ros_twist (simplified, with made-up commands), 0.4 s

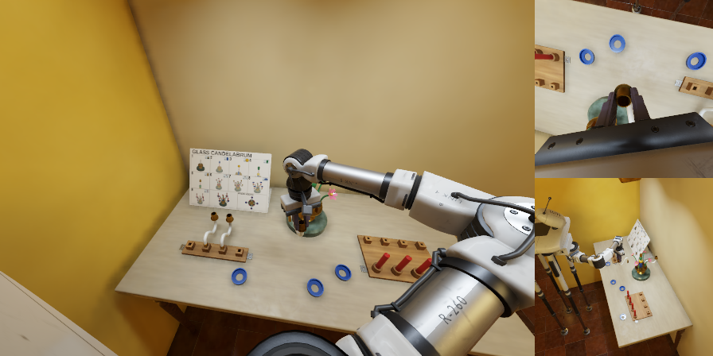R 633 65 1004, -7 -17 -98, -63 77 -9, 24. Base. Camera 250 32 1485, 73 29 -62, 37 -93 0

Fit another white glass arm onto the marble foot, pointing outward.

twist: {linear: {x: 0.117, y: -0.075, z: 0.031}, angular: {x: 0.32, y: -0.21, z: -0.86}}
gripper: {position: 0.000}
cmd_vel: {linear: {x: 0.000, y: 0.000}, angular: {z: 0.000}}
